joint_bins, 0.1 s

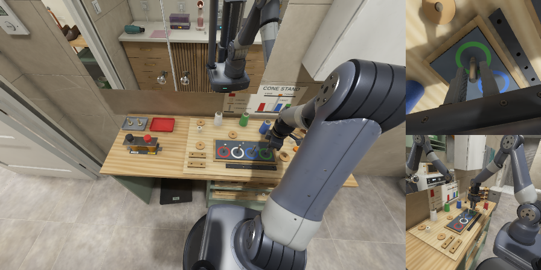R joints 8 37 98 0 45 -88, 471 -57 81, 0 0 -100, -98 17 0, 22. Torso joints 480. Base. Camera 13 170 717, 58 14 -80, 23 -97 0

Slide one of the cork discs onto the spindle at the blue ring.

129 126 127 128 130 127 51 128 128 128 128
